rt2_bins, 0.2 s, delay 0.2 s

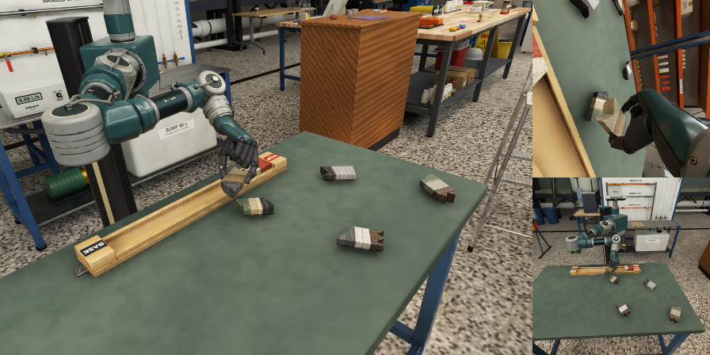R 387 -390 96, -20 -51 -84, 93 -36 0, 29, tips 15 16 124, 15 76 125, 6 45 62, -10 43 56, -22 42 51. Base. Camera 453 -1128 504, 1 87 -49, 100 -2 -3

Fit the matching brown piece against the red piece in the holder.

0 127 139 127 129 128 119 218 128 128 128 128 128 128 128 128 128 128 128 128 128 128 128 128 128 128
